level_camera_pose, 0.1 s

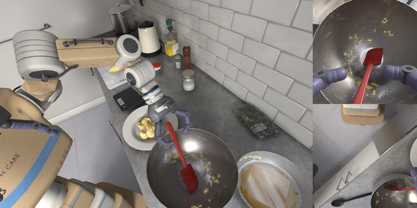R -323 281 160, 0 100 0, 33 0 94, 126, tips 0 -74 146, 0 74 147. L -4 455 287, 38 80 -46, -76 0 -65, 44, tips 0 30 130, 0 -30 130. Camera 649, -12 70 70, 98 17 0
R419570290500600500533500594126t500500500i500500500 L499614322538580454424500435044t500500500i500500500

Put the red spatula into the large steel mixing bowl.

L499612322541579455427500432044t500501500i500499501
